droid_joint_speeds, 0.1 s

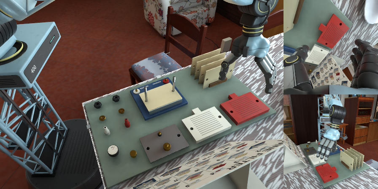R joints 5 61 12 59 -27 58 49, 959 -46 170, 8 -21 -97, 82 -53 18, 144, tips 0 -84 176, 30 83 178, 0 83 178, -30 83 178. Torso joints 548. Base. Camera 630 -607 709, -9 68 -73, 100 3 -9

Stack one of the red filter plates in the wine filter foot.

[0.07, 0.41, -0.03, -0.56, 0.51, 0.23, 0.80, 0.04, 0.000, 0.000, 0.000, 0.000, 0.000, 0.000, 0.000, 0.000, 0.000, 0.000, 0.000, 0.000, 0.001, 0.000, 0.000, 0.00]
